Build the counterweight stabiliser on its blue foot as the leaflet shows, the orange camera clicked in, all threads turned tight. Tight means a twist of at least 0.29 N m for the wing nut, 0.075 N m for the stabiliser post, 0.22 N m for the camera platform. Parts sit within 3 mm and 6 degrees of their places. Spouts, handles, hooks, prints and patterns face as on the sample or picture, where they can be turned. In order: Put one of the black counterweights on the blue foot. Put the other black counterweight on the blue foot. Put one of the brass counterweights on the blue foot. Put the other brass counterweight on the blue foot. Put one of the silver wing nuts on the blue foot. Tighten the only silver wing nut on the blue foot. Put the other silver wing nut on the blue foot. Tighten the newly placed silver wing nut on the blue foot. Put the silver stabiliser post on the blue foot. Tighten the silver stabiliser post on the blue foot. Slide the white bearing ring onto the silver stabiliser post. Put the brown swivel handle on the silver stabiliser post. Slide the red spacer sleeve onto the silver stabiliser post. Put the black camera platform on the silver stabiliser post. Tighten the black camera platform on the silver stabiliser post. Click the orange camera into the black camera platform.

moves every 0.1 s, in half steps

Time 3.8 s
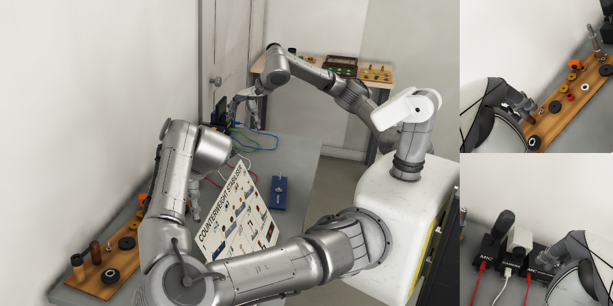C528 R514651592500600500422500563104t509490633i525612635m507613635r489613631e610629608 L472652469500600500578500437104t509510633i525388635m507387635r489387631e480622369

R503498500 L503498500
R503496500 L503496500
R502488499e497492500 L502488499e497494503
R502478499e497482500 L503478497e497482503
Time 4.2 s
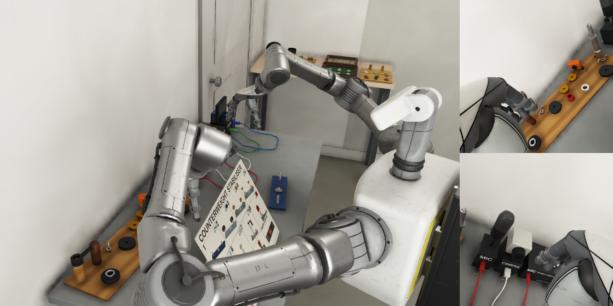C528 R514650592500600500422500563104t509490633i525612635m507613635r489613631e610629608 L472651469500600500578500437104t509510633i525388635m507387635r489387631e480622369

R504468499e497470500 L504466499e497470503
R504460499e497464500 L504460499e497464505
R503452500e496458498 L503452500e495462507
R502448499e496456498 L502448499e495462507
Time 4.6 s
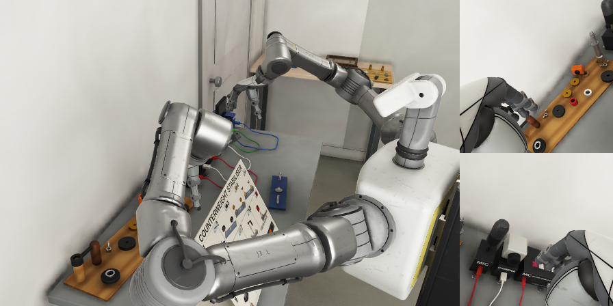C528 R514641592500600500422500563104t509490633i525612635m507613635r489613631e610621607 L472642469500600500578500437104t509510633i525388635m507387635r489387631e480614369

R503454500e497460500 L502454499e495464507
R503454500e497460500 L502454499e497462505
R503458500e497462500 L503458500e497462505
R503460497e497464500 L503460500e495466504
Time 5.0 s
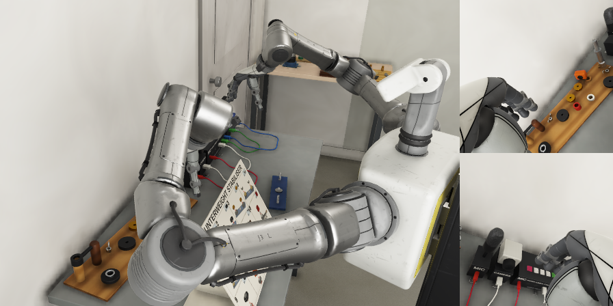C528 R514632592500600500422500563104t509490633i525612635m507613635r489613631e610612607 L472633469500600500578500437104t509510633i525388635m507387635r489387631e480605369

R503462497e497464500 L503460500e495464504
R503458500e497462500 L503458500e495462504
R503458500e497460500 L503458497e495462504
R503456500e497458500 L503456497e495460504
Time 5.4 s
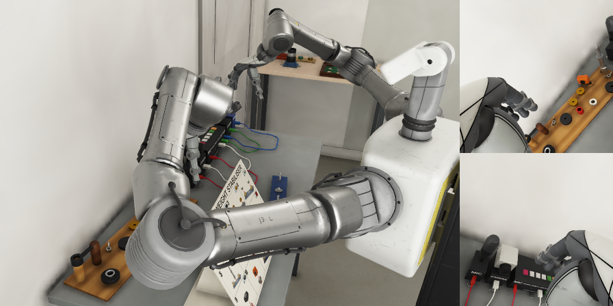C528 R514623592500600500422500563104t509490633i525612635m507613635r489613631e610603607 L472624469500600500578500437104t509510633i525388635m507387635r489387631e480597369

R503450497e497454500 L503450500e497456505
R504456499e497460500 L503456500e497460505
R503460500e497464500 L503460500e495464504
R503460500e497462500 L503458500e495462504
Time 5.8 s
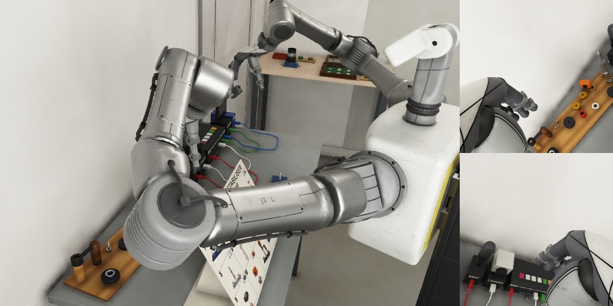C528 R514614592500600500422500563104t509490633i525612635m507613635r489613631e610595607 L472616469500600500578500437104t509510633i525388635m507387635r489387631e480588369

R502456499e497458500 L503456500e495460504
R504452499e497456500 L503452497e495460504
R504450499e497456500 L503450497e495458504
R503450500e497456500 L504450499e497456505
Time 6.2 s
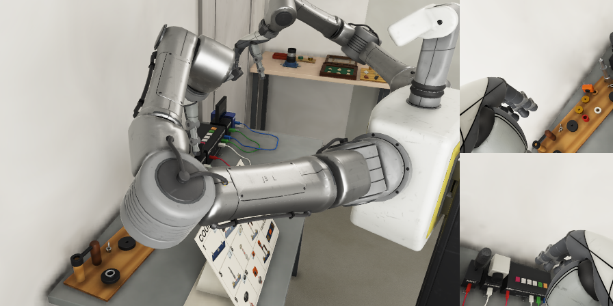C528 R514605592500600500422500563104t509490633i525612635m507613635r489613631e610585607 L472606469500600500578500437104t509510633i525388635m507387635r489387631e480578369

R502458499e497460500 L503458500e497460505
R503460500e497462500 L503460500e495464504
R503458500e497462500 L502458499e495462504
R503458500e497460500 L503458497e497460503
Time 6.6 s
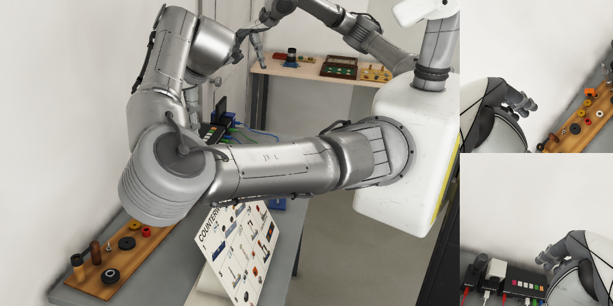C528 R514596592500600500422500563104t509490633i525612635m507613635r489613631e610576607 L472597469500600500578500437104t509510633i525388635m507387635r489387631e480569369

R503466497e498464501 L504466499e498462501
R504478499e498476501 L504476499e497474503
R504488499
hold
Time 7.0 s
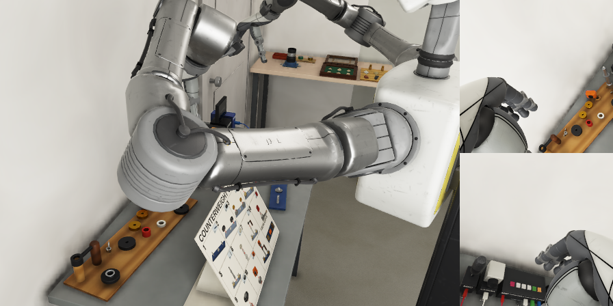C528 R514592592500600500422500563104t509490633i525612635m507613635r489613631e610570608 L472594469500600500578500437104t509510633i525388635m507387635r489387631e480563369

hold
hold
hold
L504496499
B498499493
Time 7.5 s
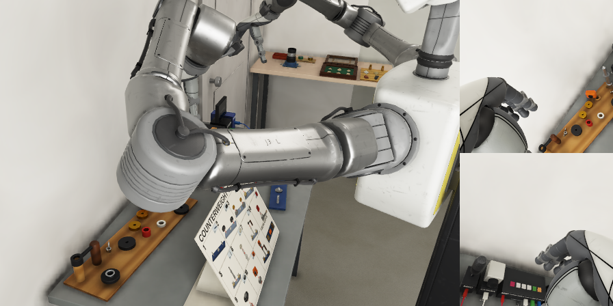C528 R514592592500600500422500563104t509490633i525612635m507613635r489613631e610571608 L472594469500600500578500437104t509510633i525388635m507387635r489387631e480563369

R503498500 B494496478
B489493460
B485490446
B483489439
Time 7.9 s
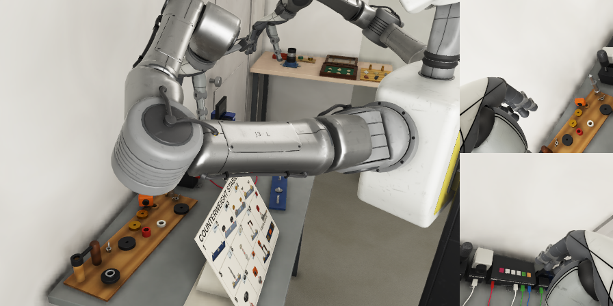C528 R532592600501600500429500570104t509490633i525612635m507613635r489613631e631571606 L478594482501600500571500430104t509510633i525388635m507387635r489387631e477563382

B483489440
B486491448
B490494463
B495498482
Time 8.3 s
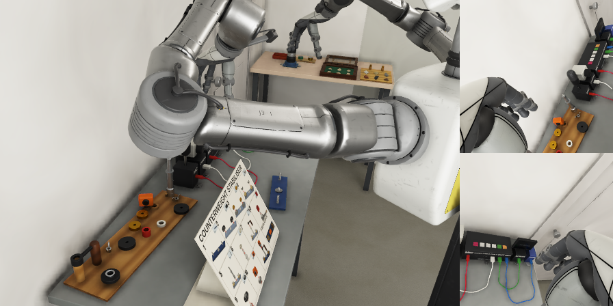C528 R564592610499600500440500580104t509490633i525612635m507613635r489613631e660571601 L493593501500600500560500420104t509510633i525388635m507387635r489387631e474563402

hold
hold
hold
hold
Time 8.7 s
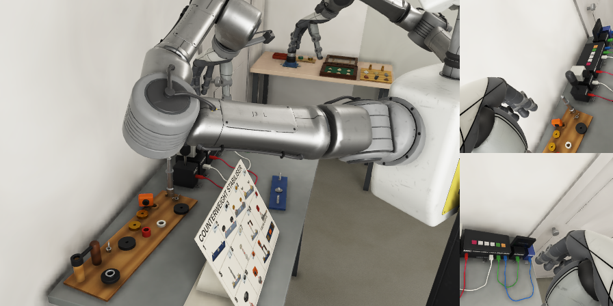C528 R563593610500600500441500580104t509490633i525612635m507613635r489613631e661571600 L491594502501600500559500419104t509510633i525388635m507387635r489387631e474563403

hold
hold
hold
hold
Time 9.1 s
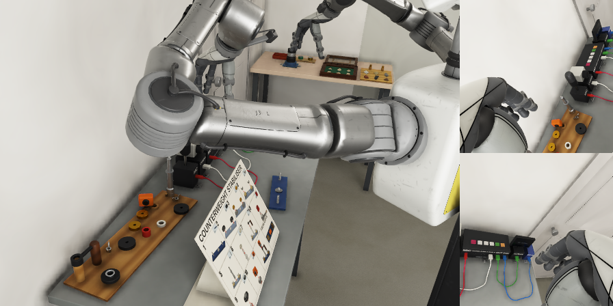C528 R564592610500600500441500581104t509490633i525612635m507613635r489613631e661571600 L492593502500600500559500419104t509510633i525388635m507387635r489387631e474563403

hold
L506498499501500498500
L513498499502498494500
L523498502505498486500e500500500
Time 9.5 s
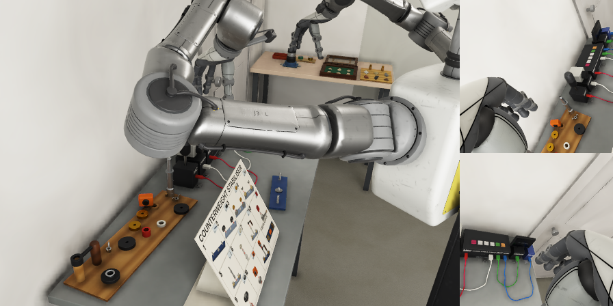C528 R564592610500600500441500581104t509490633i525612635m507613635r489613631e661571600 L493594502502600501559499420104t509510633i525388635m507387635r489387631e474563403

L534498505508496479500e502496497
L544498507511494471500e503496492
L552494510514490461500e504498491
L559486513515486452500e508490486
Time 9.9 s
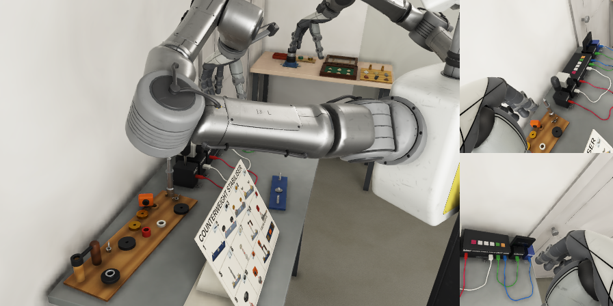C528 R564592610500600500441500581104t509490633i525612635m507613635r489613631e661571600 L502593504522597508562492422104t509510633i525388635m507387635r489387631e475562400

L565476515517482443500e509490484
L569464518519476432500e511492481
L566450521519468422500e515486476
L557434527519460412500e516484475
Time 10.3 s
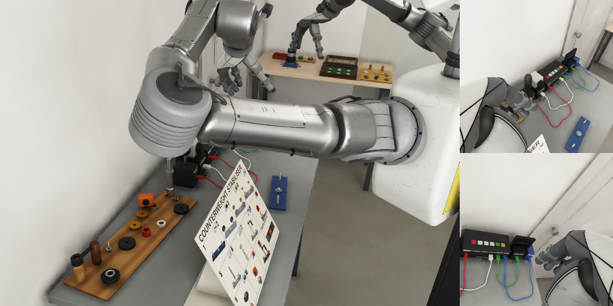C528 R564592610500600500441500581104t509490633i525612635m507613635r489613631e661571600 L517586509560576526566471431104t509510633i525388635m507387635r489387631e478559396

L541416532519454402500e519484474
L517404537517446394500e520484472
L486392539515438387500e523480472
L455386539513434379500
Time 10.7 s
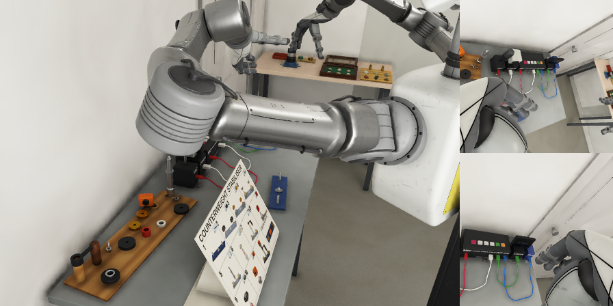C528 R564592610500600500441500581104t509490633i525612635m507613635r489613631e661571600 L521564518578517560553432449104t509510633i525388635m507387635r489387631e483554389

L423390535513430373500
L398404528510430369500
L387420517510434364500
L388442508507440360500
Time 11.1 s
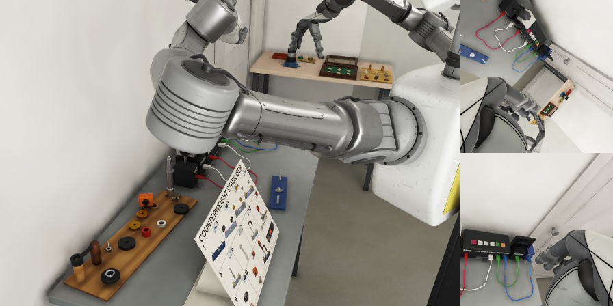C528 R564592610500600500441500581104t509490633i525612635m507613635r489613631e661571600 L500541525527458587497410457104t509510633i525388635m507387635r489387631e487551384

L400466505505448360500
L420488504503458359500
L444510506500466357500
L467530508497474357500
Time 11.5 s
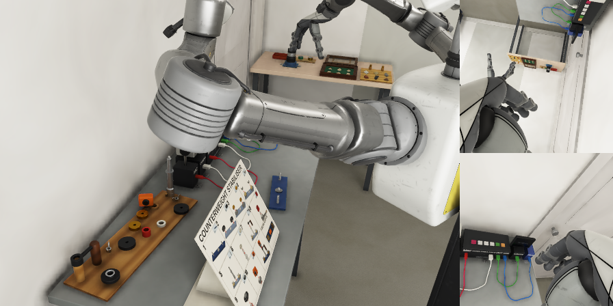C528 R564592610500600500441500581104t509490633i525612635m507613635r489613631e661571600 L480538526462463585440440447104t509510633i525388635m507387635r489387631e487551385

L489548509493478359500
L508564506486480362500
L525576503481480366500
L540584499476478369500
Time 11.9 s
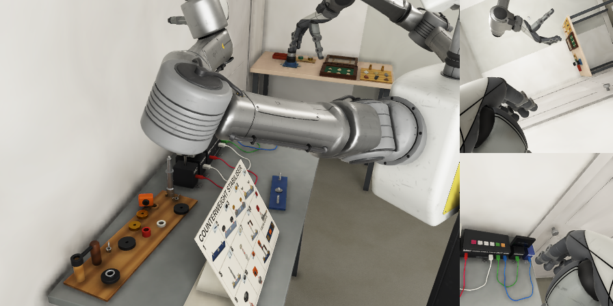C528 R564592610500600500441500581104t509490633i525612635m507613635r489613631e661571600 L478554528443533575426520435104t509510633i525388635m507387635r489387631e484553388

L556588494469476372500
L569588486461472376500e480520525
L575582475453464384500e476524530
L566568466448458408500
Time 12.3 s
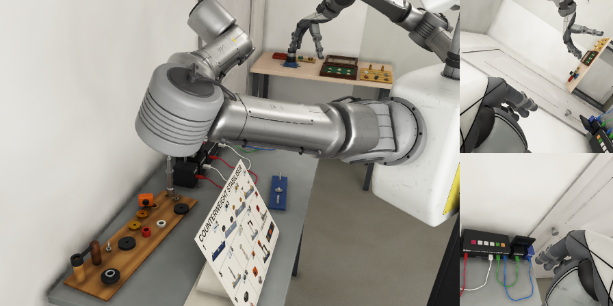C528 R564592610500600500441500581104t509490633i525612635m507613635r489613631e661571600 L492575525485585550476546414104t509510633i525388635m507387635r489387631e481556391

L546544460451456438500
L525524459458458462500e481514530
L508508459465460480500e481516533
L496498460471462492500e482514532
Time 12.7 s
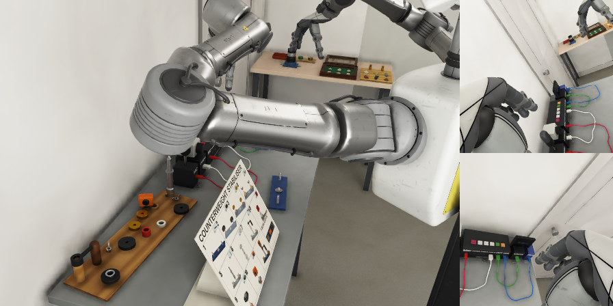C528 R564592610500600500441500581104t509490633i525612635m507613635r489613631e661571600 L499583515505598520517519403104t509510633i525388635m506387635r489387631e478558396

L490490463477464498500e483512530
L486488465480464500500e485510528
L486486468484468501500e487508525
L487484471488470503500e487508525
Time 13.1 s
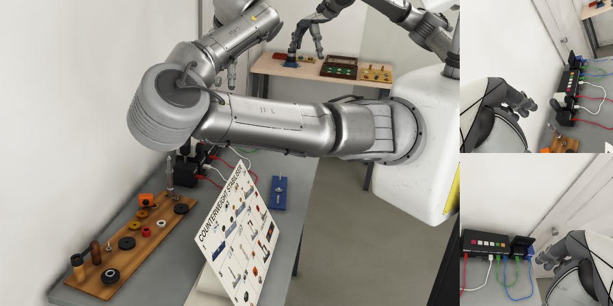C528 R564592610500600500441500581104t509490633i525612635m507613635r489613631e661571600 L496581508504600507541505409104t509510633i525388635m507387635r489387631e477559400

L487484473491474506500e488508523
L489486477492478504500e490506520
L491488481495484504500e493506517
L493490485495488504500e491508516
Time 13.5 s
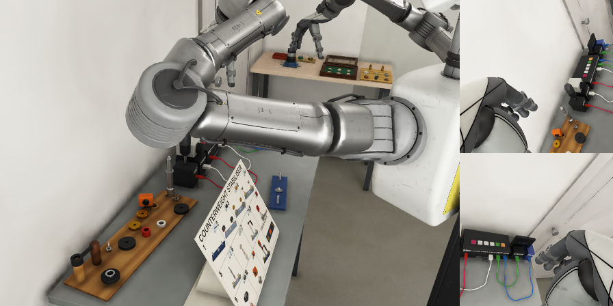C528 R564592610500600500441500581104t509490633i525612635m507613635r489613631e661571600 L493579503501600502556501417104t509510633i525388635m507387635r489387631e476559402

L498492489498492503500
L500494493499496502500
hold
hold
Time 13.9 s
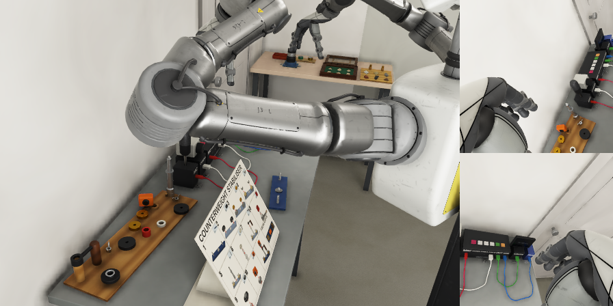C528 R564592610500600500441500581104t509490633i525612635m507613635r489613631e661571600 L493578501500600501559500419104t509510633i525388635m507387635r489387631e475559402

L503500500
hold
hold
Lr500507501
Lr499535497
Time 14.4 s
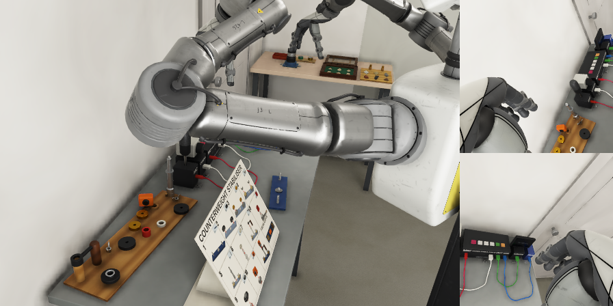C528 R564592610500600500441500581104t509490633i525612635m507613635r489613631e661571600 L493578501500600500559500419104t509510633i525388635m507387635r489392632e475559402

Li501500500r499564471
Lr500556448
Lr500529448
Lr501506473
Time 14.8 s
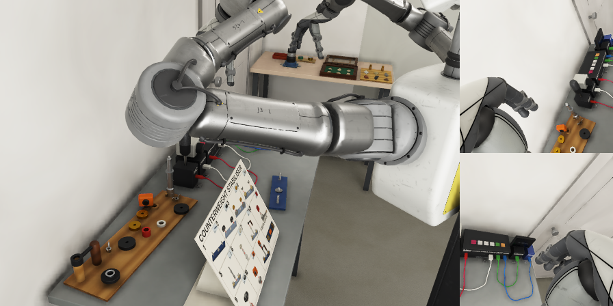C528 R564592610500600500441500581104t509490633i525612635m507613635r489613631e661571600 L493578501500600500559500419104t509510633i526388635m507387635r488457578e475559402

hold
Lr501500496
L501504506t501495501i500504501m500503500
L495518521500502500500t501492501i500507501m500507500
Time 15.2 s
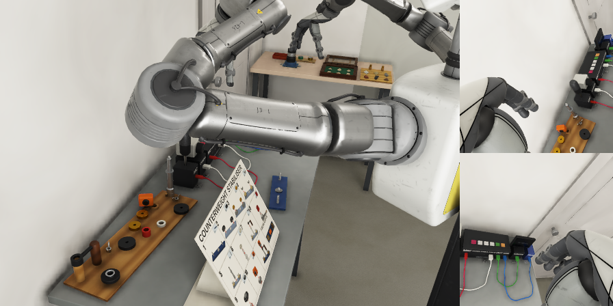C528 R564592610500600500441500581104t509490633i525612635m507613635r489613631e661571600 L492579502500600501559500419101t509507634i526390636m506389635r489457572e475560403

L487536542500506500500t502490500i500509500m500510500r500500499
L477556562500508500500t502490500i500510500m500510500
L473570574500510500500t502491500i500510500m500510500
L475576576502512501500t501496500i500504500m500505500
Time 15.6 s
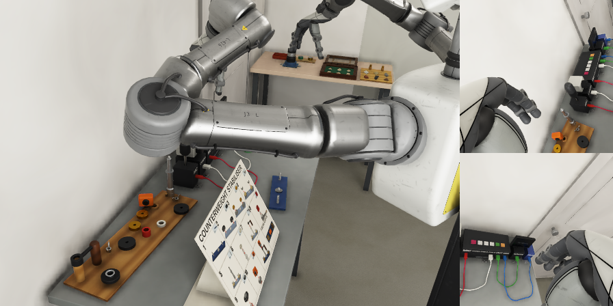C528 R564592610500600500441500581104t509490633i525612635m507613635r489613631e661571600 L488589514501600500554500416078t511496634i526402636m506401635r489457571e470569414

L478578571502514501500t501497500i500503500m500505500
L482580566502514501500t500496500i500500499m500502500
L484584563502516501500t501483499i499507500m500508499r500500498
L484590560502518501500t500499500i500501500m500501500r499500500
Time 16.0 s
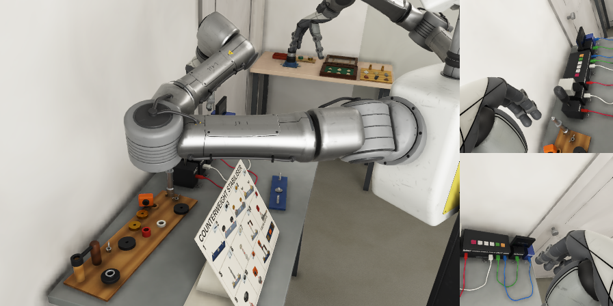C528 R564592610500600500441500581104t509490633i525612635m507613635r489613631e661570600 L483608530501600500544499410060t513484634i525408636m506408635r489457570e467583424

L486592554502518501500t499504500r500500501
L489598549502520501500r500500501
L494602543502522501500
L497604535502524501500
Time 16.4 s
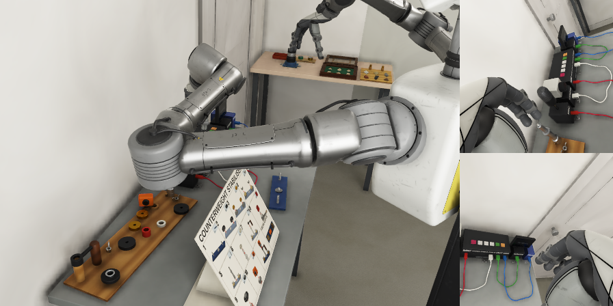C528 R564592610500600500441500581104t509490633i525612635m507613635r489613631e661571600 L481629540501600499530499404070t512492634i526406636m506406635r489457571e468596431

L498604526503526502500
L502606518502528501500
L502608511502530501500
L503610507502534501500
